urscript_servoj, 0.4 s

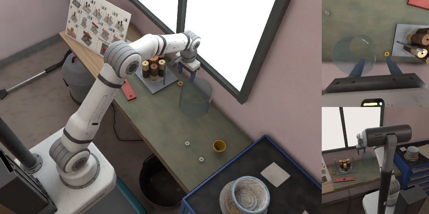R joints -3 41 79 0 60 1, 688 38 184, 1 0 -100, -4 100 0, 66. Torso joints 529. Base. Camera 8 -555 1285, 36 41 -84, 75 -66 0
servoj([-0.0608, 0.7080, 1.3828, -0.0019, 1.0463, 0.0235])
rq_move(103)
set_torso([0.529])
set_base([0.000, 0.000, 0.0000])

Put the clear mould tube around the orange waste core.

servoj([-0.0577, 0.7633, 1.4082, 0.0037, 0.9735, 0.0213])
rq_move(200)
